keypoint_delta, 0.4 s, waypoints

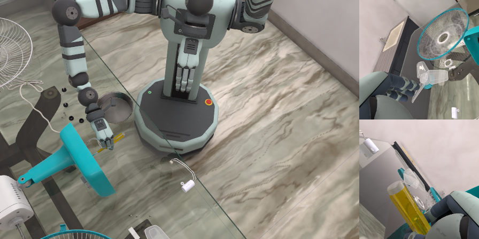R -138 1078 498, 18 89 -42, 44 -46 -77, 0, tips 12 33 103, 15 39 103, 5 39 52, -9 36 47. L 82 710 569, 0 100 0, 13 0 99, 81, tips 13 10 103, 18 -89 104, 3 -89 105, -11 -90 102. Camera 1133, 9 86 51, 99 -11 0

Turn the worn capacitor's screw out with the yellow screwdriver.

R486517520530467453525459457t505527486i505479487m500499501r500500500 L500500500500500500500500500
